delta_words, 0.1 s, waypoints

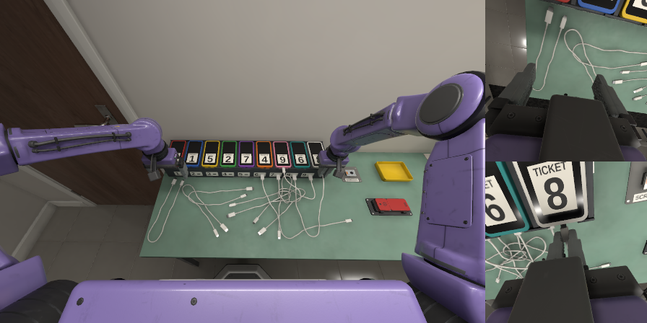R 336 651 397, 0 100 0, 100 0 -2, 11. L -258 564 338, 0 100 0, 100 0 0, 94. Base. Head 0 55. Camera 1542, 0 82 57, 100 0 0

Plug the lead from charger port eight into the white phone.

R away 16 tipaway 0 close 11 L down 1 near 1 tipaway 0 B500500500 E501500
